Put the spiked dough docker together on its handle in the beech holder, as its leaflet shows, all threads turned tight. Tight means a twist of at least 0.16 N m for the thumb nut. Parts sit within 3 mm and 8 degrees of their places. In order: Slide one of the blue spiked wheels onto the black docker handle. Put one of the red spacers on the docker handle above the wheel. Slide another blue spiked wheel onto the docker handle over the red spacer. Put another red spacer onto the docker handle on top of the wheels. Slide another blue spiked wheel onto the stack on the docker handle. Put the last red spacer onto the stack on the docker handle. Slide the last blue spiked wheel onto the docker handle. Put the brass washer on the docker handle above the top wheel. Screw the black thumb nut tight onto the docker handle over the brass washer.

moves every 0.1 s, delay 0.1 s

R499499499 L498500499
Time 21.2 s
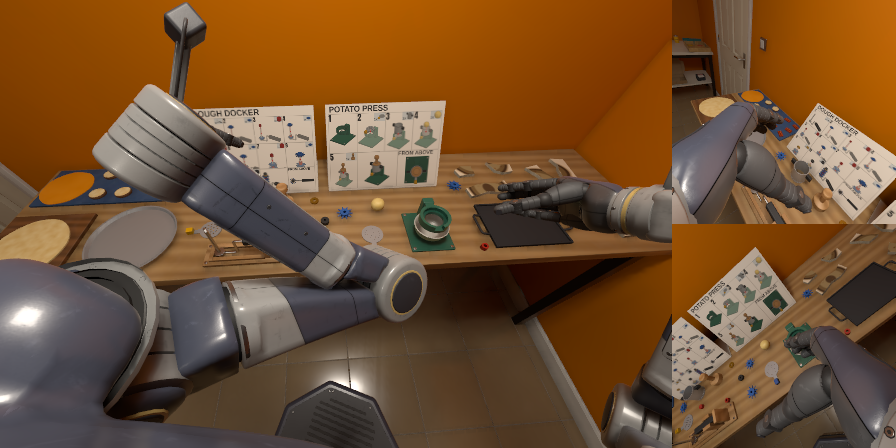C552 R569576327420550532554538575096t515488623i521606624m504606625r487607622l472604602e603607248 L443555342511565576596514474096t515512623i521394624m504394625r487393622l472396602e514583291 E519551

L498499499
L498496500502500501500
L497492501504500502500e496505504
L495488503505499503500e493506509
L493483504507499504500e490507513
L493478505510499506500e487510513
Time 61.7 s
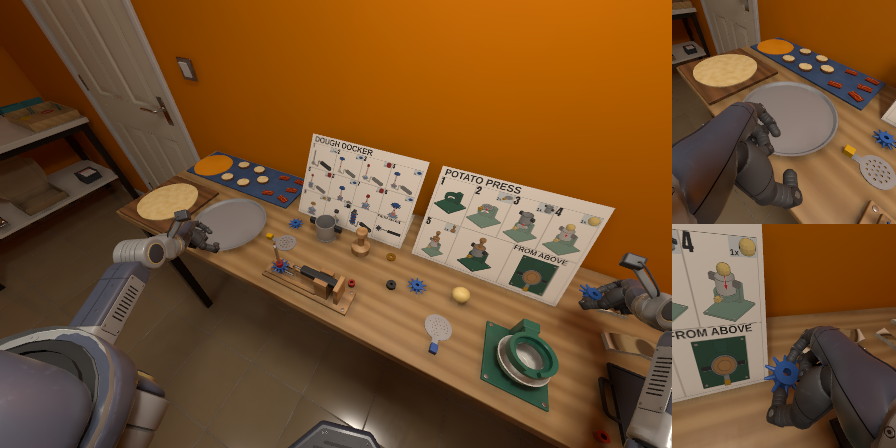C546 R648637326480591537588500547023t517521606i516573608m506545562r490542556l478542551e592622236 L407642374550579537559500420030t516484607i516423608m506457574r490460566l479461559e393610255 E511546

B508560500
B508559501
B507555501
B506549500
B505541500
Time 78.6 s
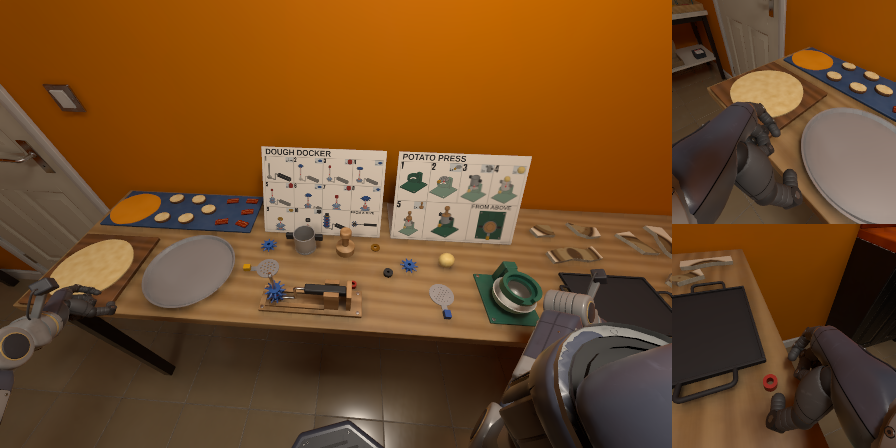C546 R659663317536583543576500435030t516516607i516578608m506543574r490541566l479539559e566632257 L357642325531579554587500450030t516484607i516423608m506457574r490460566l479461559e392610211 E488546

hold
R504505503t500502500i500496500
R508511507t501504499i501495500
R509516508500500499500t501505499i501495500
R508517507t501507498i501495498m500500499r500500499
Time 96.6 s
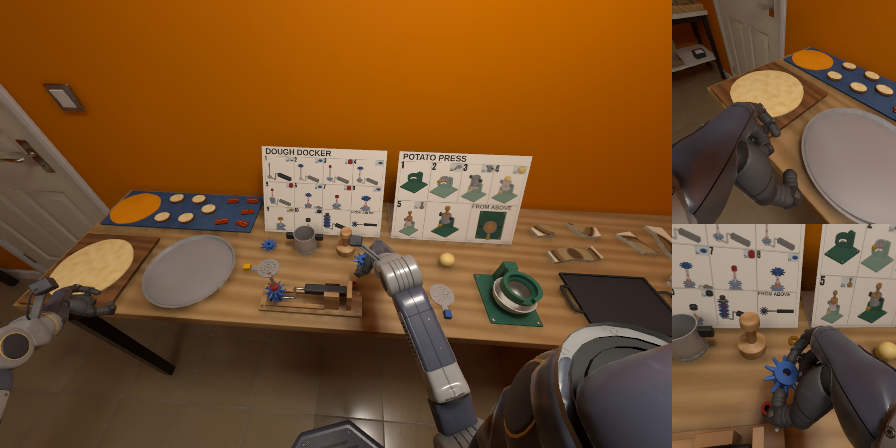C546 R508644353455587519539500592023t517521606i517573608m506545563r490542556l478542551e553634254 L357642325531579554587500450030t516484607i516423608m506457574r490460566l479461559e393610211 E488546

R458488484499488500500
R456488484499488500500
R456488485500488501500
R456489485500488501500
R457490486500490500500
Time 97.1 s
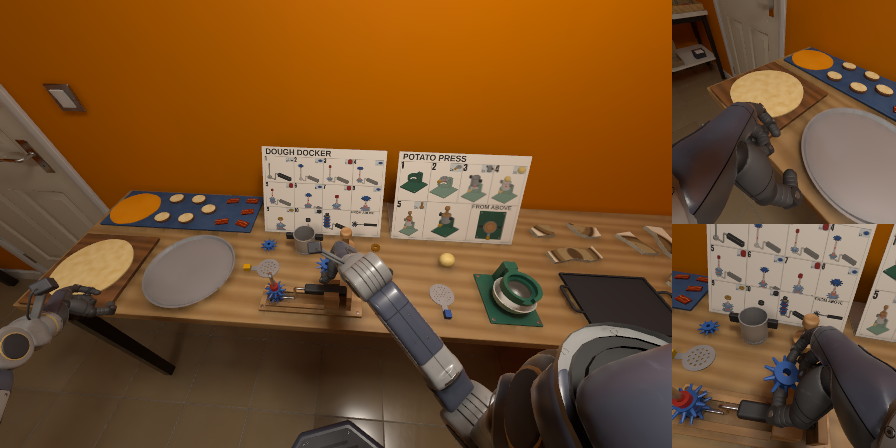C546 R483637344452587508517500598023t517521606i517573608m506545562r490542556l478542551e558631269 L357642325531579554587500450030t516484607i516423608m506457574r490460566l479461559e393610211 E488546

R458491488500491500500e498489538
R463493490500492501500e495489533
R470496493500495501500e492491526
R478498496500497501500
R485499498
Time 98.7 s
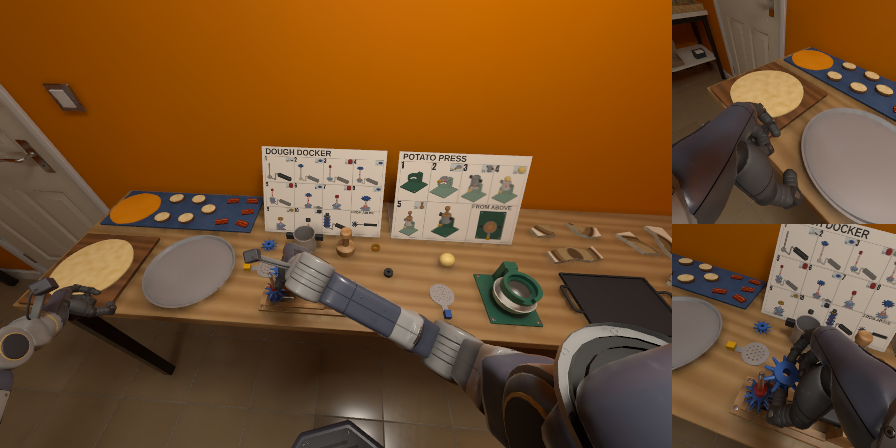C546 R461636340458590506507497600023t517521606i517573608m506545562r490542556l478542551e549623292 L357642325531579554587500450030t516484607i516423608m506457574r490460566l479461559e393610211 E488546

R490499499503500494500
R491500499502500496500
R492500500
R495501500
R498501499
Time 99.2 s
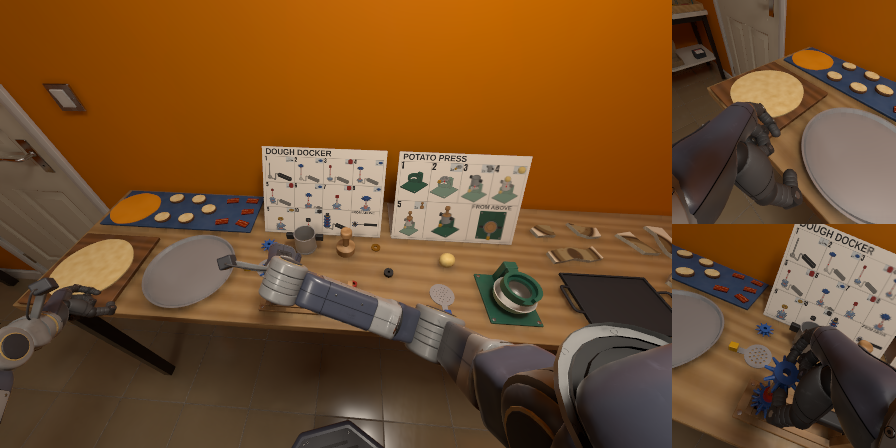C546 R455636340465593509506493600023t517521606i517573608m506545562r490542556l478542551e544620297 L357642325531579554587500450030t516484607i516423608m506457574r490460566l479461559e393610211 E488546

R500502499
R501504499
R501505499
R501505499
R502507499
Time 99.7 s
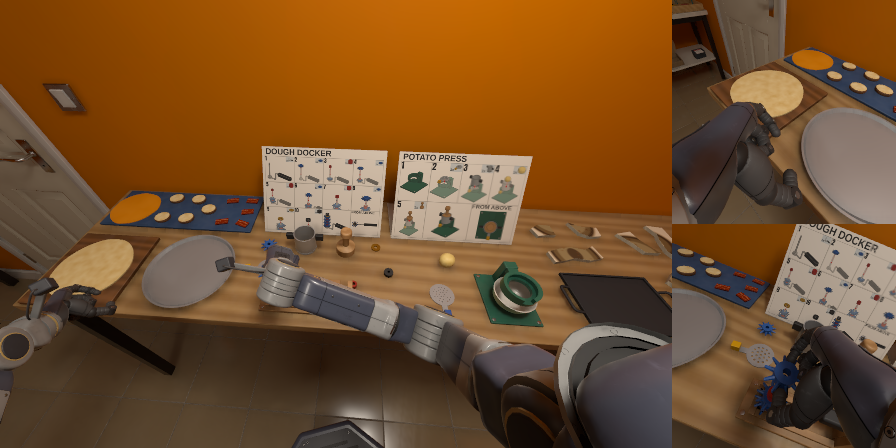C546 R454638340465593509506493600023t517521606i517573608m506545562r490542556l478542551e544620296 L357642325531579554587500450030t516484607i516423608m506457574r490460566l479461559e393610211 E488546

R502509500e503500499
R501511500
R501513499
R502516498
R502518499
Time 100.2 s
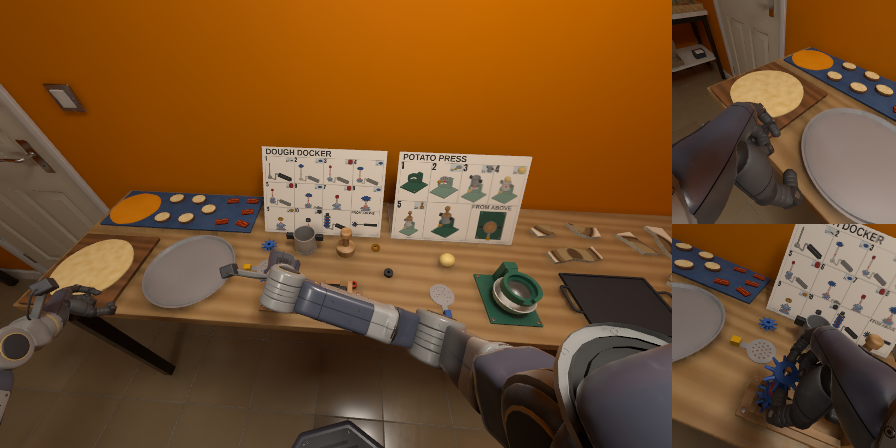C546 R454645340465593509506493600023t517521606i517573608m506545562r490542556l478542551e546622293 L357642325531579554587500450030t516484607i516423608m506457574r490460566l479461559e393610211 E488546

R501516499
R501512499
R501508499
R501505500
hold
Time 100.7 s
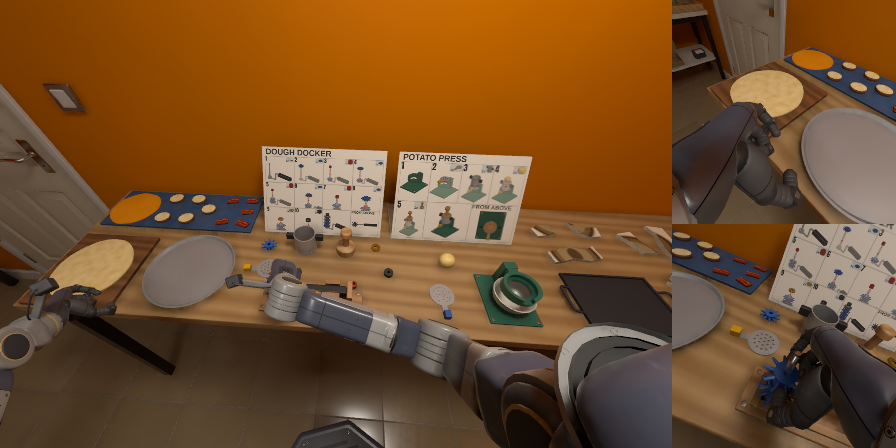C546 R454652340465593509506493600023t517521606i517573608m506545562r490542556l478542551e546624291 L357642325531579554587500450030t516484607i516423608m506457574r490460566l479461559e393610211 E488546

hold
R502499499
hold
Rr500501500
Rt500504499i501495498m500499503r500500501l500499501
Rt499499500i500501499m500499506r500499503l501499503
Rt498496501i500504500m500498508r500498508l501498507
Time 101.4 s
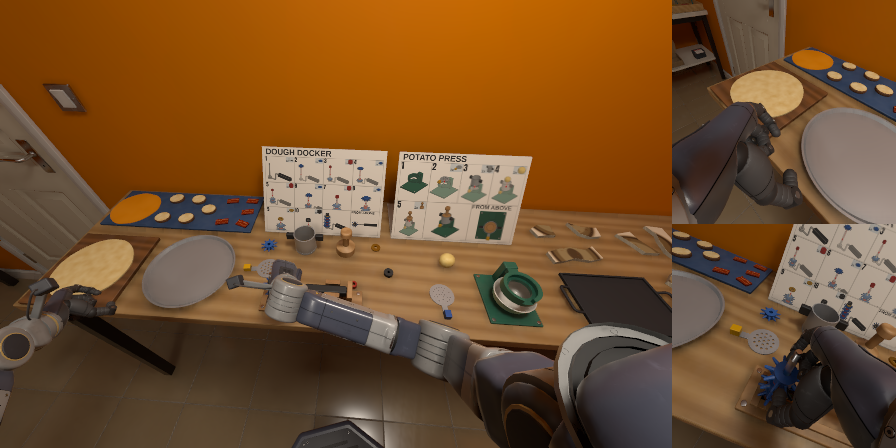C546 R455652340465593509506493600023t517521606i517573607m506544565r490542557l478541552e546624291 L357642325531579554587500450030t516484607i516423608m506457574r490460566l479461559e393610211 E488546

Rt497495501i499505500m500500506r500499505l501498506
Ri499504500m500500506
Rt500498500r500500502l500500502
Rt502500500l500500502
R501498499r500500502
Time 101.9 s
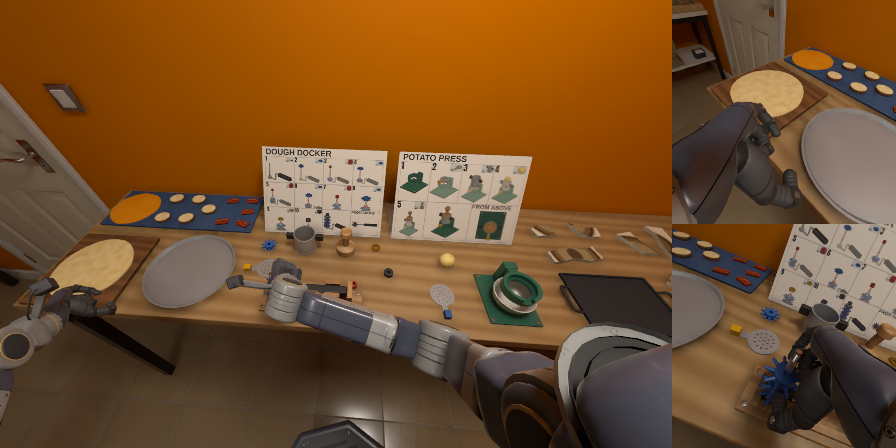C546 R455652340465593509506493600031t515516607i516578607m506544574r490541564l479539559e546624291 L357642325531579554587500450030t516484607i516423608m506457574r490460566l479461559e393610211 E488546

R503493499i500499500r500500502
R507488499
R518485499500498500500e513502497
R528484498500495500500e523505490
R533488501499489501500e528507483
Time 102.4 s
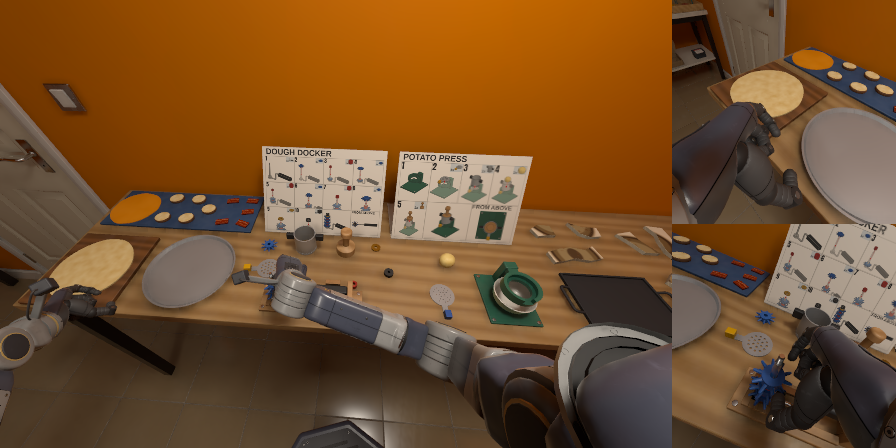C546 R462646340464593508503493600030t516516607i516577607m506544574r490541566l479539560e552625288 L358642325531579554587500450030t516484607i516423608m506457574r490460566l479461559e393610211 E488546

R532493505499485501500e529506481
R529496507499483501500e526502485
R526497507499482501500e524498491
R524497507499483501500e523496497
R524497507499483501500e523492502
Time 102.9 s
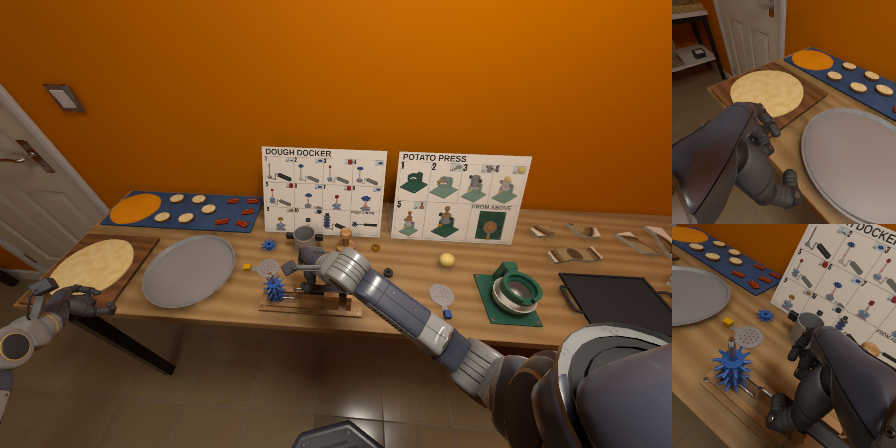C546 R476644344462592494472494596030t516516607i516577607m506544574r490541566l479539560e566626281 L357642325531579554587500450030t516484607i516423608m506457574r490460566l479461559e393610211 E488546

R523498508498483501500
R522499508498483501500
R522499508499482501500
R522498507498482501500
R521498507498483501500
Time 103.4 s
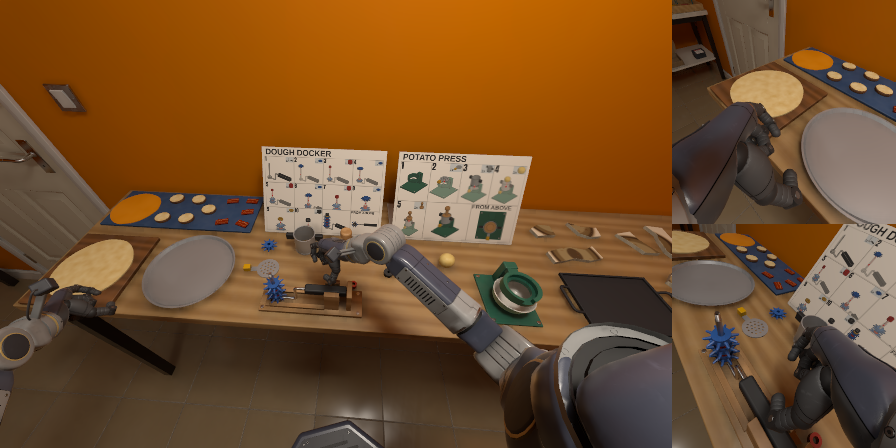C546 R490643348466591478440497580030t516516607i516577607m506544574r490541566l479539560e577619286 L357642325531579554587500450030t516484607i516423608m506457574r490460566l479461559e393610211 E488546

R520500507498483501500
R520501507499483501500
R520502507499483500500
R521504508498483500500
R521506507498482500500e501485519
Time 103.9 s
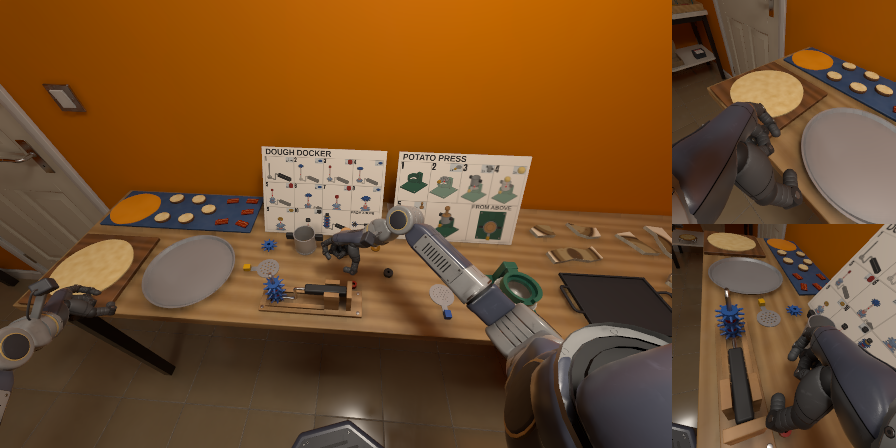C546 R501645352475590465417498556030t516516607i516577607m506544574r490541566l479539560e581612294 L357642325531579554587500450030t516484607i516423608m506457574r490460566l479461559e393610211 E488546

R520510507499482500500e498485519
R519513507499483500500e494487519
R516517506498484500500
R514521505498484500500
R510523503499486500500
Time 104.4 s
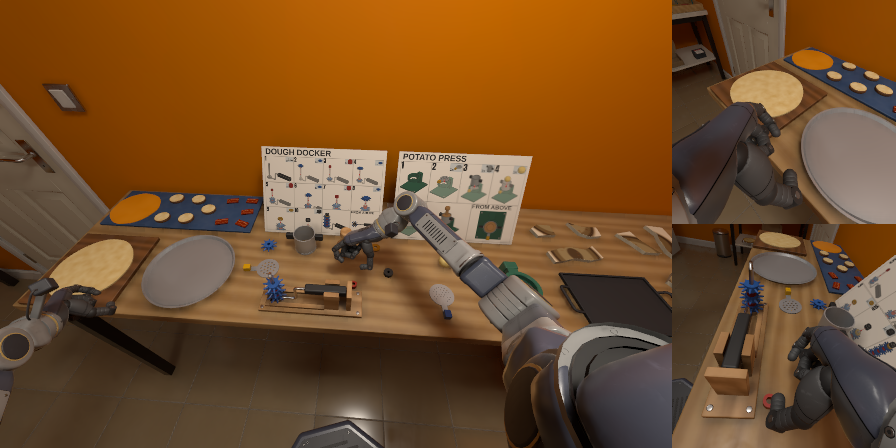C546 R510653355486589456404499530030t516516607i516577607m506544574r490541566l479539560e577605304 L357642325531579554587500450030t516484607i516423608m506457574r490460566l479461559e393610211 E488546

R506521501500489500500
R503518500500493499500
R502514500500497499500
R502508499
hold
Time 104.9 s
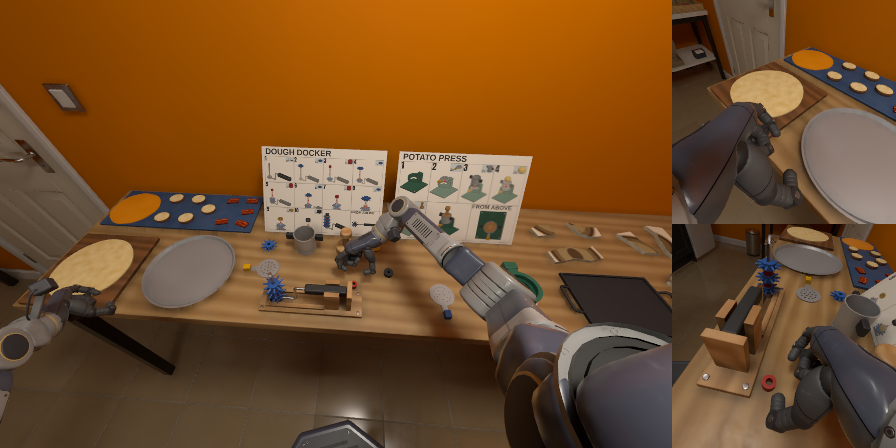C546 R511662356491589454402500518030t516516607i516577607m506544574r490541566l479539560e571604308 L357642325531579554587500450030t516484607i516423608m506457574r490460566l479461559e393610210 E488546

hold
hold
R500507494t500505499i500495500
R498515490
R498519488t500502499i500499500
R499519489501499500500t501506499i501495499m500500499r500500499l500500499
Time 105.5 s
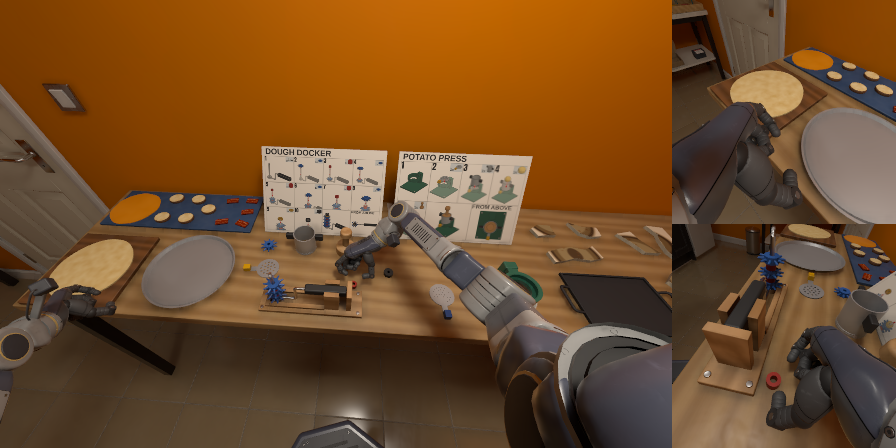C546 R511667353492589454402500518024t516520606i516573607m506544574r490541566l479539560e570607305 L357642325531579554587500450030t516484607i516423608m506457574r490460566l479461559e393610210 E488546

R499514492t500501500i500499500m500499500r500499500l501500500
R500508496t500504499i501494498m500500499r500500499l500500499
R501504498t501511497i502488496m500500497r500500497l500500497
Rt500499501i500501501m500500501r500500501l500500501
Rl500500501
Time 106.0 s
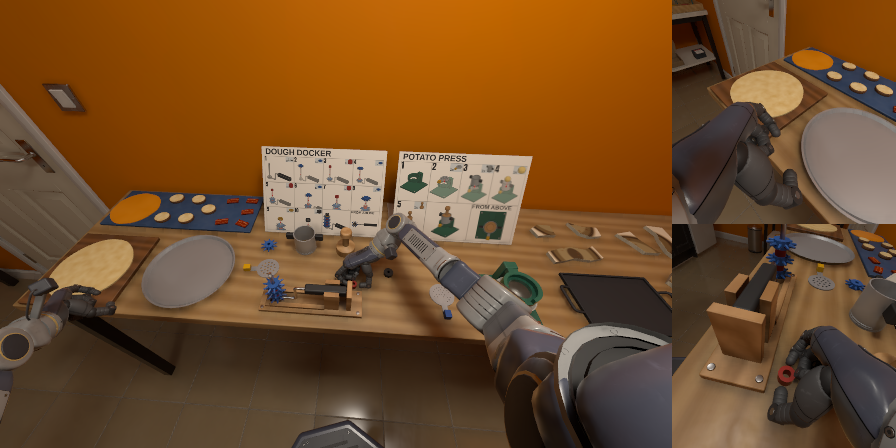C546 R511672351492589455402500518010t517529605i518564605m506544572r490540564l479539558e570609304 L357642325531579554587500450030t516484607i516423608m506457574r490460566l479461559e393610211 E488546

Rm500500502r500500502
Rt500497500
hold
R500499499
hold
R500499499
hold
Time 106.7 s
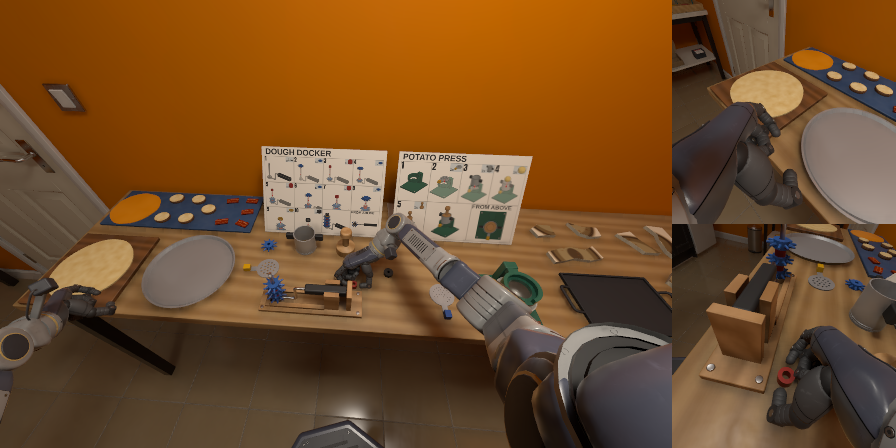C546 R510672351492589455402500518021t517522606i517572608m506543574r490540566l478539559e570609304 L357642325531579554587500450030t516484607i516423608m506457574r490460566l479461559e393610211 E488546

hold
Rt500504500i500496500
Rt501512500i501489500
Rt500506501i500498500
Rt500502499i500498498m500500499r500500499l501500499
Rt501500500i500496500m499500500r499500500l501500500
Rt501501500i501495501r500500501
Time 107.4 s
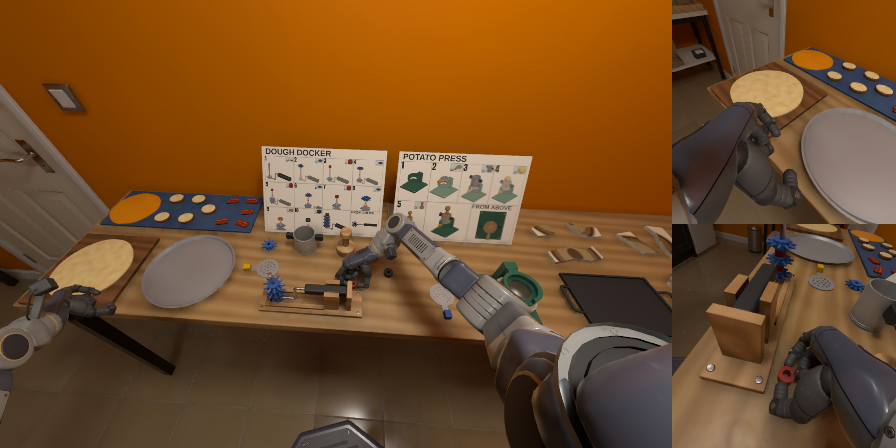C546 R510672351492589455402500518011t517529606i517566607m506543574r490540566l479539559e570609304 L357642325531579554587500450030t516484607i516423608m506457574r490460566l479461559e393610211 E488546

Rt500502500m500500501r500500501
Rt499500499i500499499
Rt500504498i500496497m500500498r500500498l500500499
Rt501507497i501493496m500500497r500500497l500500497
R500499499t501508497m500500497r500500497
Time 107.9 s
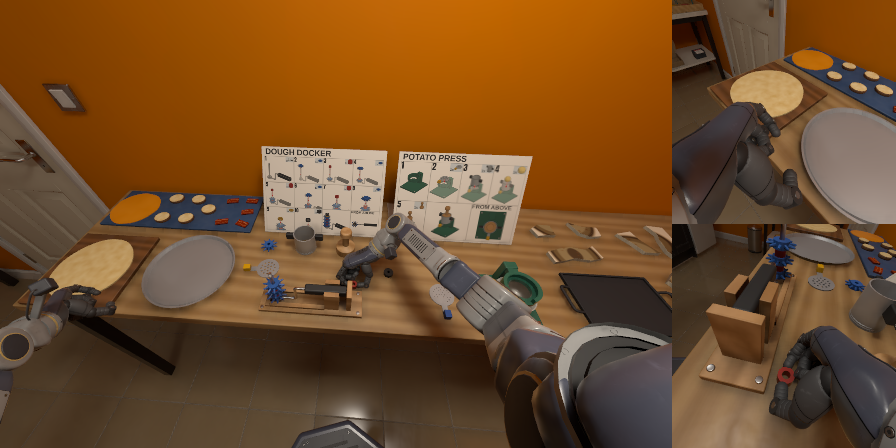C546 R510672351492589455402500518007t518530606i518562607m506543572r490540565l479539558e570609304 L357642325531579554587500450030t516484607i516423608m506457574r490460566l479461559e393610211 E488546

R500494499t501508497i502492497m500500497r500500497l501500497e503496502
R500486499m500500497r500500497
R500476499500502500500i501491496m500500497r500500497l501501498
R497467498500504500500m500500497r500500497l500500498
R493460498500508500500
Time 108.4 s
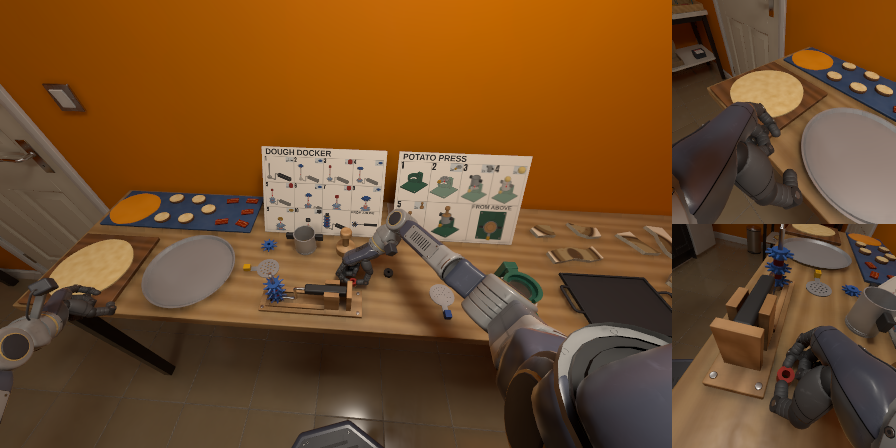C546 R510664351491589455402500520007t518531606i518562608m506543568r490540561l479540555e574608303 L357642325531579554587500450030t516484607i516423608m506457574r490460566l479461559e393610210 E488546

R489457498500512500500m500500497r500501497l500500498e515497493
R484461497500515500500e513498494
R479466497500516501500m500500497l500501498
R475473497499517501500
R472478497499517501500m500501498r500501499l500501499
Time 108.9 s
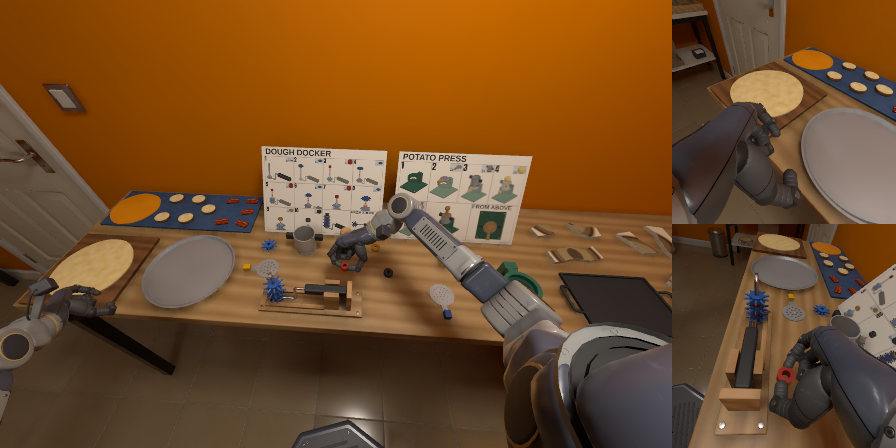C546 R498642350479589460412500547007t518531606i518562608m506543564r490541557l479540552e580608299 L357642325531579554587500450030t516484607i516423608m506457574r490460566l479461559e393610211 E488546

R469484496500516501500
R467489496500516500500e494502502
R466491495500516500500m500501500r499501499l500501499e492501504
R465492494500517500500e489502505
R463494493500517500500e484503506
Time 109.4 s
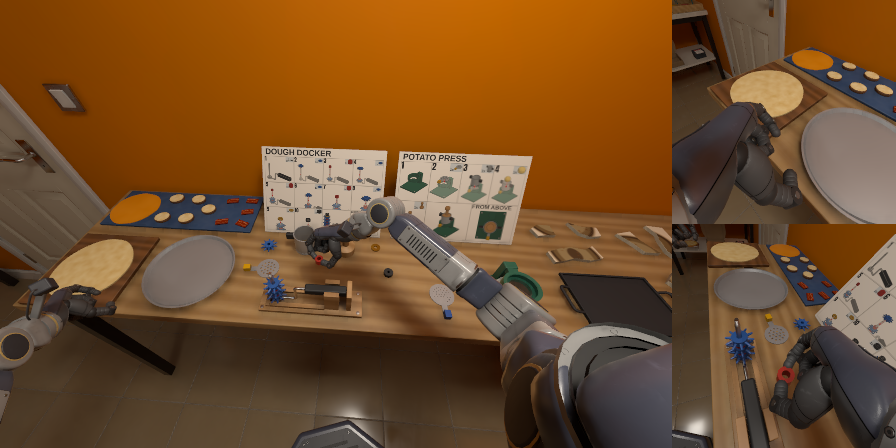C546 R481636349468589467428500570008t518531606i518562608m506545563r490542556l478541551e576609301 L357642325531579554587500450030t516484607i516423608m506457574r490460566l479461559e393610211 E488546

R461495492500516501500e480503508
R465496490500513501500
R471498490500509500500
R480500491501505500500
R488501493
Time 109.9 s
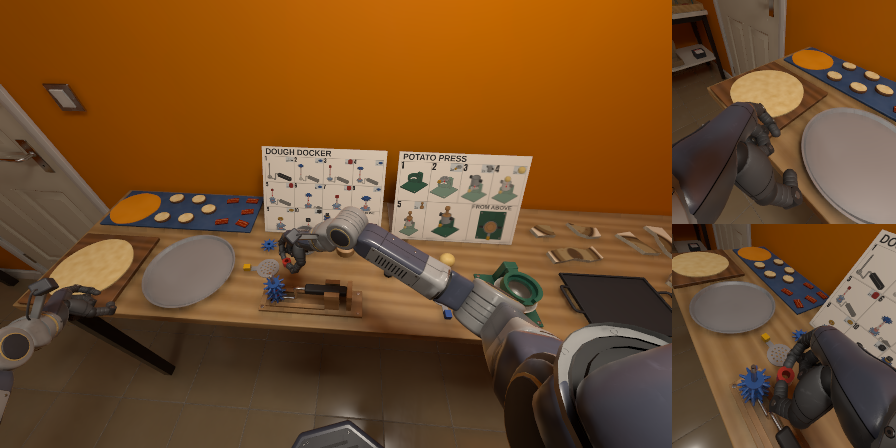C546 R462634345462589475446500584008t518531606i518562608m506545563r490542556l478542551e566611304 L357642325531579554587500450030t516484607i516423608m506457574r490460566l479461559e393610211 E488546

R495500496500501501500
R499499498
hold
hold
R496500496
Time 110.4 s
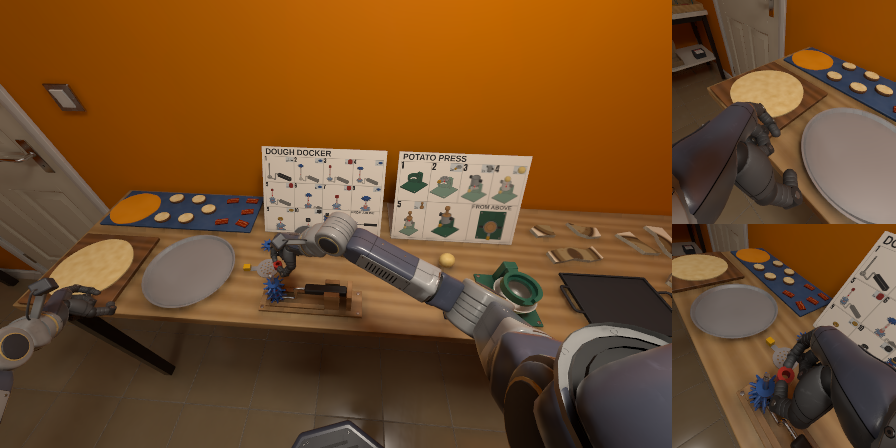C546 R459634343461589476448499585008t518531606i518562608m506545563r490542556l478542551e564611304 L357642325531579554587500450030t516484607i516423608m506457574r490460566l479461559e393610211 E488546

R490501493
R489501492
R491502493
R495502496
R499502498
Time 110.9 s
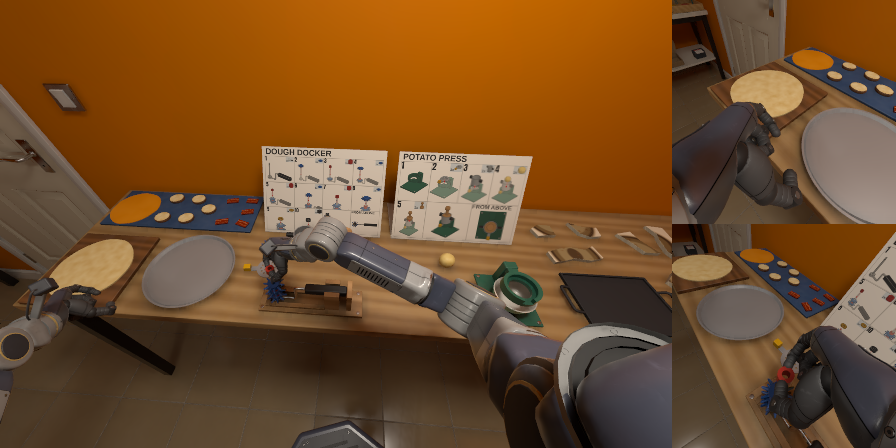C546 R454636340461589476448500585008t518531606i518562608m506545563r490542556l478542551e561612305 L357642325531579554587500450030t516484607i516423608m506457574r490460566l479461559e393610211 E488546

R501503499
R501504499
R501504499
R501505499
R502507499e501499500
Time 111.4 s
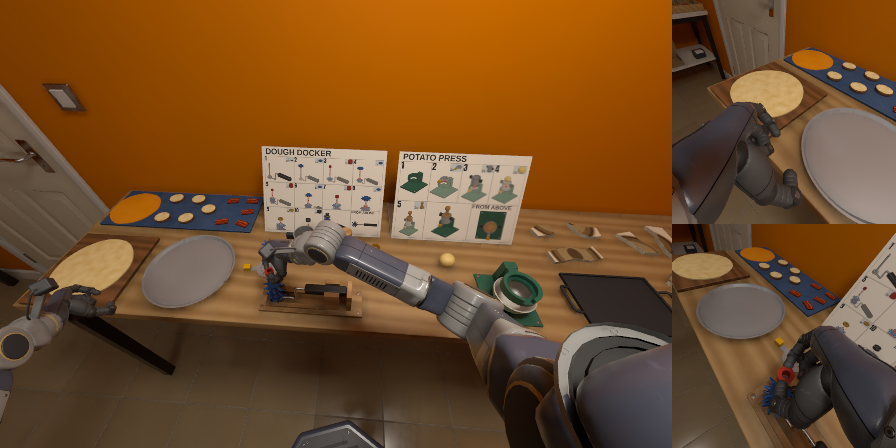C546 R454638340461589476448500585008t518531606i518562608m506545563r490542556l478542551e561613303 L357642325531579554587500450030t516484607i516423608m506457574r490460566l479461559e393610211 E488546

R502509499
R501512500
R501515499
R501515499
R502513499
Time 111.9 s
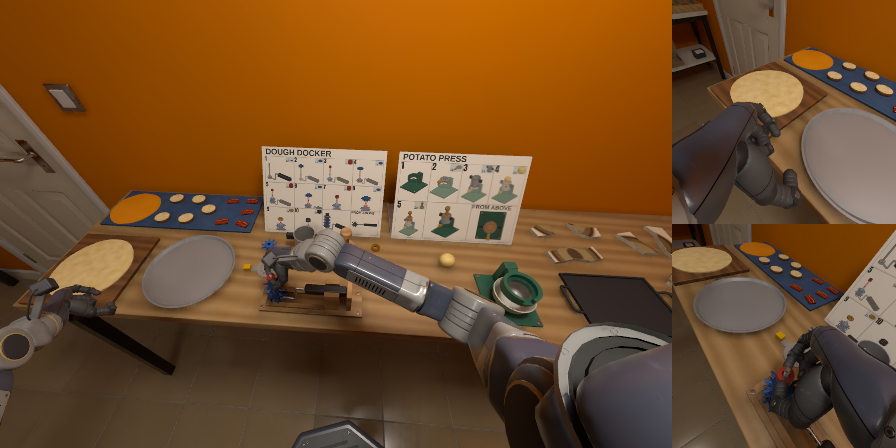C546 R454645340461589476448500585008t518531606i518562608m506545563r490542556l478542551e561615301 L357642325531579554587500450030t516484607i516423608m506457574r490460566l479461559e393610211 E488546

R502509499
R501505499
R501502499
hold
hold
hold
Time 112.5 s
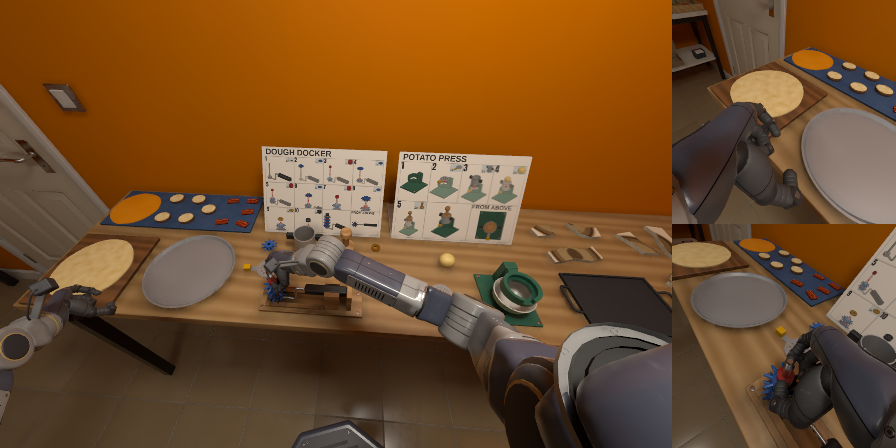C546 R454648340461589476448499585008t518531606i518562608m506545563r490542556l478542551e561616300 L357642325531579554587500450030t516484607i516423608m506457574r490460566l479461559e393610211 E488546

hold
Rt500504498i501495498 L506500504500501500500t499504505i499495506
Rt499500500i500499500 L513501509500502500500
Rt500498500i500501500 L521503516499503501500
Rt500496501i500503500 L529504522499505501500t500502502
R501499500t500496500i500504500 L535504528499506501500t500501501e496502521
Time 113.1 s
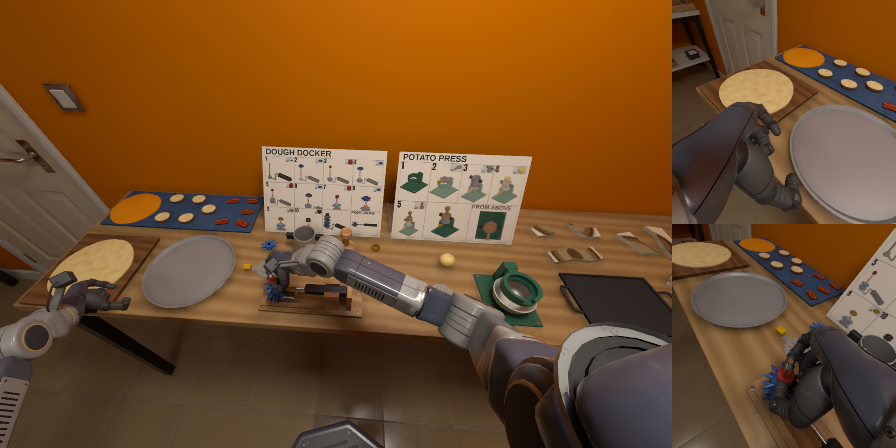C546 R454648340461589476448499585011t518529607i518564608m506545563r490542556l478542551e561616300 L366644332533579551584500446037t515488612i515418614m506457574r490460566l479461559e393612216 E488546

R501497500t499493500i499508500m500499503r500499502l500499501 L538505531499508501500e495500525
R503492500t498490500i498511500m500499506r501497503l501498505 L540506532499509501500e495500528
R507488502t499492500r500499506l500499504 L540507532499509501500e496499530
R517485508500502500500t499496500m500500506r500499504l501498504 L540507532499510501500e496497532
R527483513499505501500m500500505r500500503l501499504 L539506532499510502500e497495534
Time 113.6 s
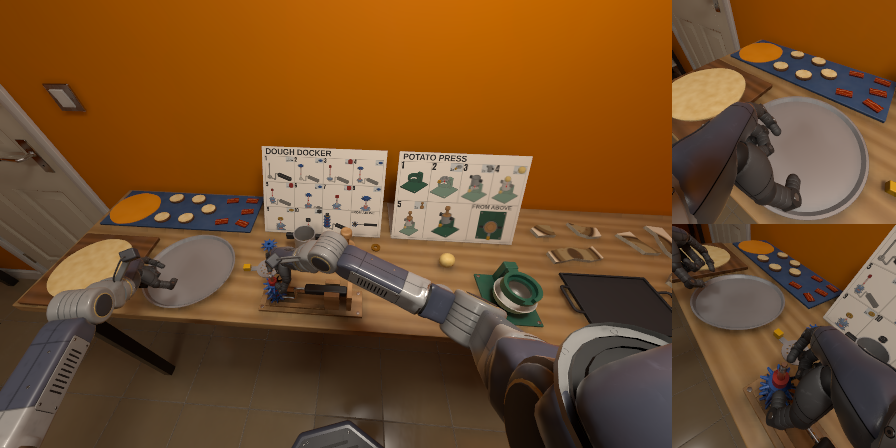C546 R459643343460589477450499586027t516518607i516576608m506544570r490540562l478539556e563615300 L389648352541581542572500430037t515489613i515418614m506457574r490460566l479461559e391611231 E488546

R533484513498510503500m500499505r500500502l501499504 L540506532499510502500e498494536
R534487511498515504500r500500502 L540507532499511502500e500493538
R532490509499517504500r500500502 L539507531499510502500e503492539
R530491507499517504500r500500502l500500501 L539508531499510502500e506491540
R529491506498517504500r500500502 L539508531499510502500e509491541
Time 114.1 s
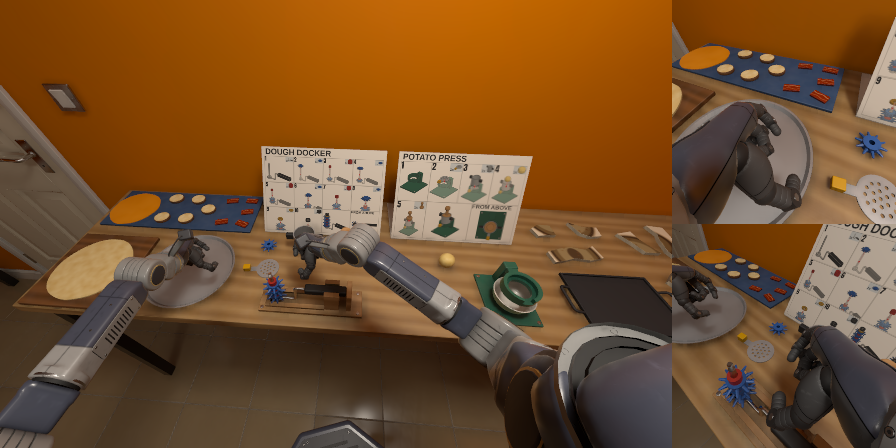C546 R474637349449585487474499596027t516518607i516576608m506543574r490540565l479539559e571620289 L409653368545584532558500419037t515489613i515418614m506457574r490460566l479461559e391607252 E488546

R528491506499517504500 L539509531499509501500e513490541
R529491506500516504500 L539510531500508501500e517490541
R530492506499516504500 L537511529500507502500e521491539
R529491506500515504500 L532511524500505502500e522493533
R528491505500513503500 L525510519500504501500
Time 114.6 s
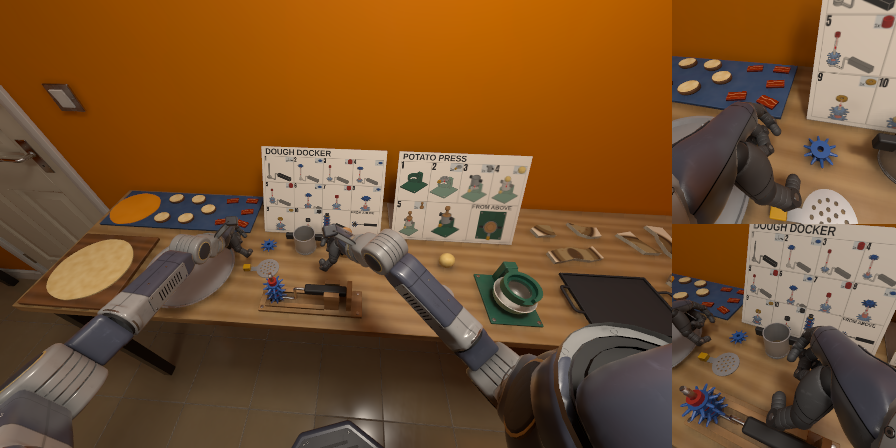C546 R490632353440580503505500600027t516518607i516576608m506543574r490540566l479539560e571626276 L429659384547585523545500411037t515489613i515418614m506457574r490460566l479461559e400602273 E488546

R526492504500509502500e502503489 L517509512
R522494504500505501500e505500494 L511508506
R512496502e504499498 L505504502
R503498500500501500500e502499501
R500499499 L500499499
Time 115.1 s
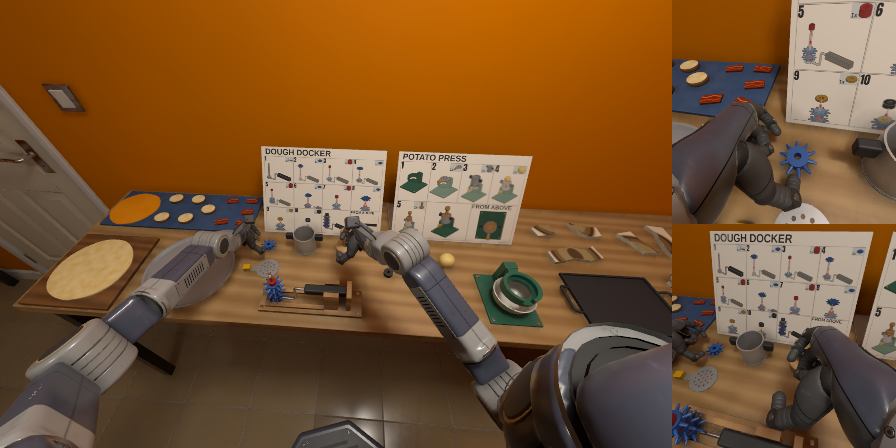C546 R499629356439579509515500599027t516518607i516576608m506543574r490540566l479539560e572627272 L434662389547586522543500410037t515489613i515418614m506457574r490460566l479461559e405601278 E488546

hold
L502500499
L506506501
L510512503
L511517503
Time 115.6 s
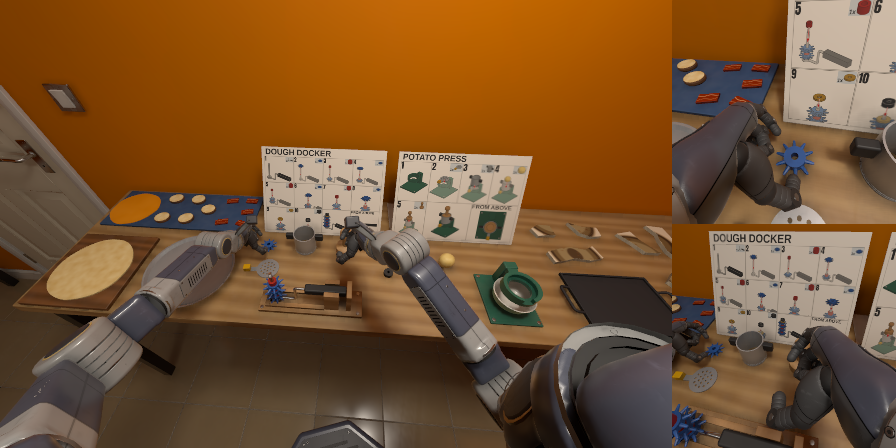C546 R499629356439579509515500599027t516518607i516576608m506543574r490540566l479539560e572627272 L437666390547585522543500410037t515489613i515418614m506457574r490460566l479461559e408602280 E488546

L510518503
L506514501
L502508500
hold
L501504498500500500500
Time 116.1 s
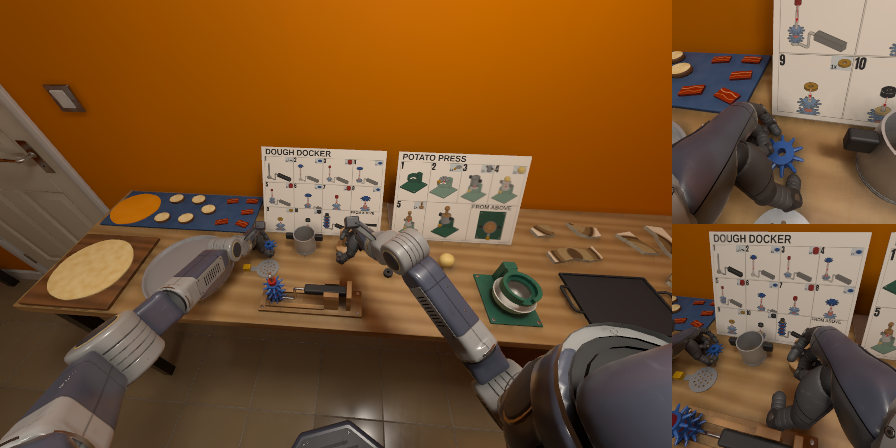C546 R499629356439579509515500599027t516518607i516576608m506543574r490540566l479539560e572627273 L439671392547585523543500410037t516489613i516418613m506457574r490460566l479461559e414603283 E488546

Lt498500500
Li499499501
Lt499495496i500503495
Lt500487494i501511494
hold
Lt500493498i501509498
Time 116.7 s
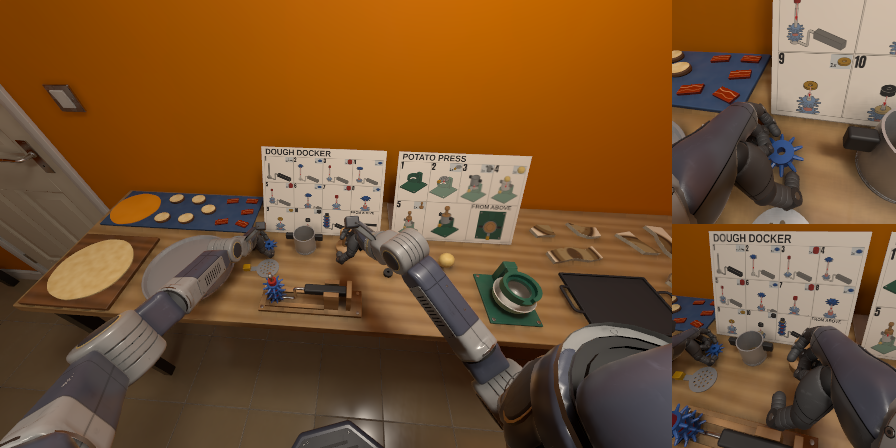C546 R499629356439579509515500599027t516518607i516576608m506543574r490540566l479539560e572627272 L439672391547585523543500410027t516482608i516425608m506457573r490460566l479461559e414603283 E488546

L500500497t499502502i500498500
Lt499499502i500501500m500500498r500500497l500500498
L500499497t499496501i500503499m500500497l501500497
R500500499 L500494497r500500497
L498488497t500494496i501506497m500500497r500500497l501499497
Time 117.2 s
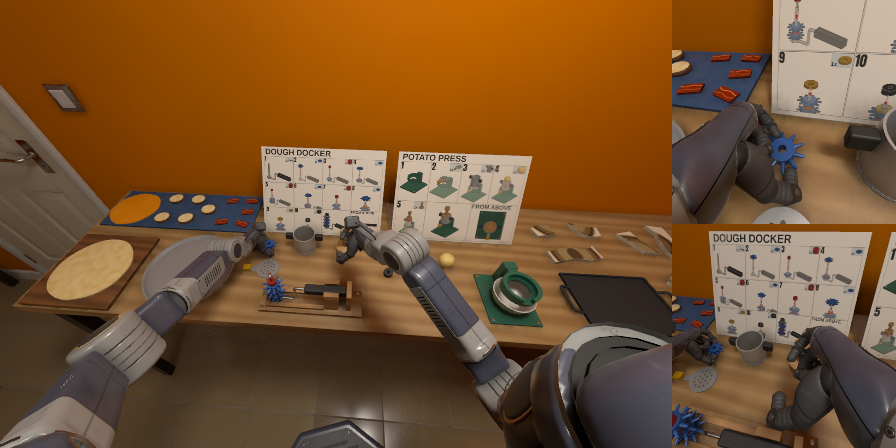C546 R499629356439579509515500599027t516518607i516576608m506543574r490540566l479539560e572627272 L439672391547585523543500410025t516481610i516426608m506456571r490460563l479461557e413603282 E488546

L491478494m500500497r500500497
L486471488m500500497r500500497l500500498e474494487
L488469476500499500500t501493497i501507498m500500497r500500497l500500498
L495470464500498500500m500500497l500500498
L502472458500498500500m500500497r500499498l500499498
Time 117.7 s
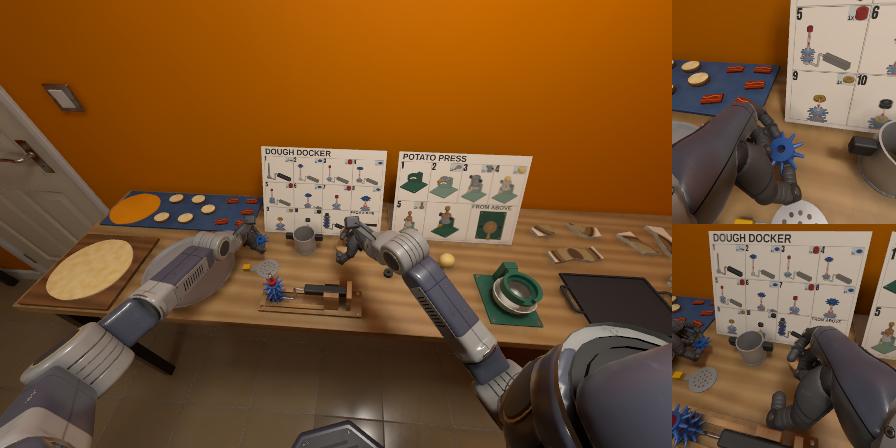C546 R499629356439579509515500599027t516518607i516576608m506543574r490540566l479539560e572627272 L434659383546585524545500411024t516480606i517427607m506456566r490460559l479460553e399604270 E488546

L506473457500498499500
L508475457499498499500t500493498i501508498m500499498r499499498l500499499e489511467
L510476457499498500500e492509470
L511476457499498500500e495510471
L512477457499498500500t500493499r500498499l500499499e498510472
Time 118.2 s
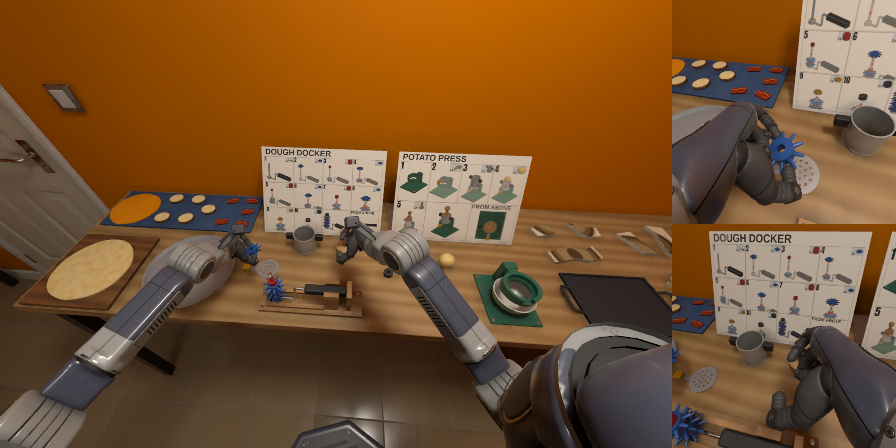C546 R499629356439579509515500599027t516518607i516576608m506543574r490540566l479539560e572627272 L438643358545585527550501413023t517479606i517427607m506455563r490459556l478459552e394611251 E488546

L512479457499498500500e500509473
L512481458e502509475
L512485463499499500500e503508479
L512491470e504507483
L511500480e504506488
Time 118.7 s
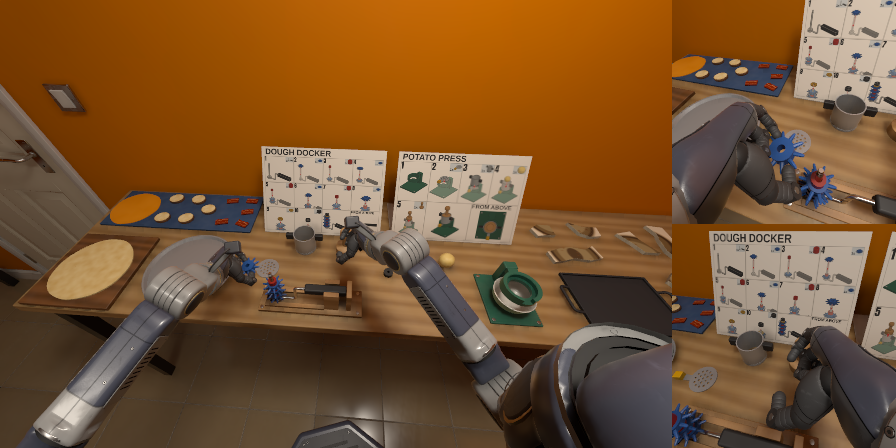C546 R499629356439579509515500599027t516518607i516576608m506543574r490540566l479539560e572627273 L444634340544585528553501415023t516479606i517427607m506455563r490457556l478458551e396616238 E488546

L508506489e504505493
L505505495t501494498i501507498e502502497
Lt501496499i501505499
Lt500497499i500504499m500500501r500500501l501501501
Lm500500502r500501502l501501502
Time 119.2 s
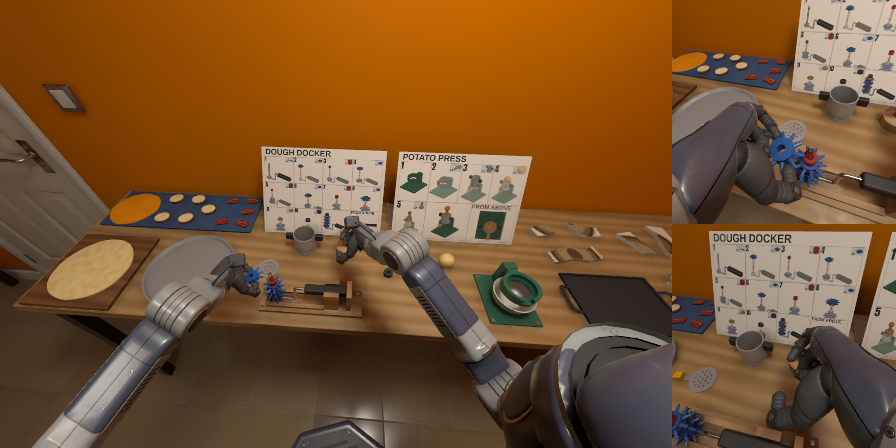C546 R499630356439579509515500599027t516518607i516576608m506543574r490540566l479539560e572627272 L447635335544585527553500415024t517479606i517427608m506455563r490457556l478458551e397617235 E488546

L501499499
L504499500500500502500i501504499m500500502
L507499502499500504500
L510500505499500507500
L512500506499500508500
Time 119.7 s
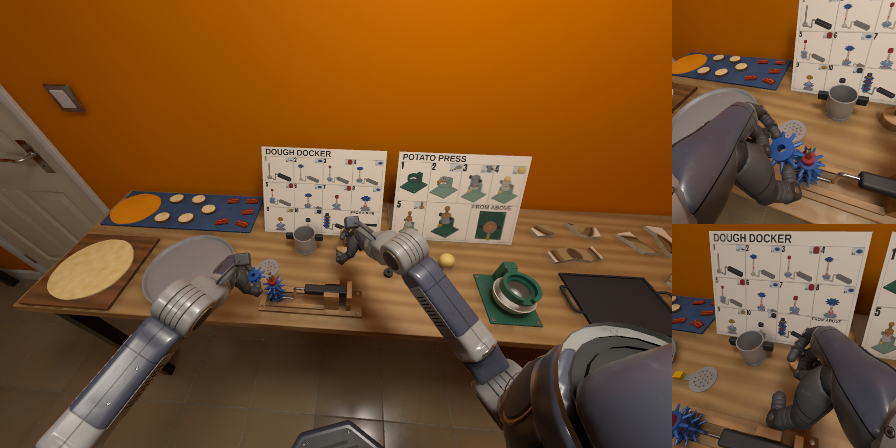C546 R499630356439579509515500599027t516518607i516576608m506543574r490540566l479539560e572627272 L449635337539588526552502415024t517479606i517427608m506455566r490458558l479459553e398617241 E488546

L512499506499500508500
L511499505499500507500
L510500504
L509501503
L506502502
